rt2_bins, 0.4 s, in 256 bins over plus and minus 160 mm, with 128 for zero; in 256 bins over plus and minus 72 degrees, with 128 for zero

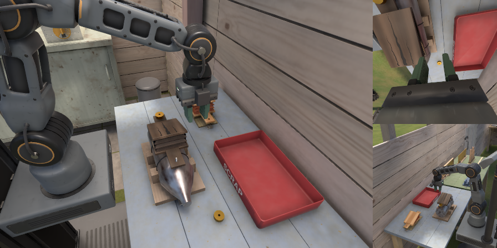R 457 -71 224, 0 0 -100, 100 2 0, 34. Camera 290 -488 564, 24 73 -64, 95 -32 -1

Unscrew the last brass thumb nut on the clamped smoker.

0 94 186 118 129 128 50 163
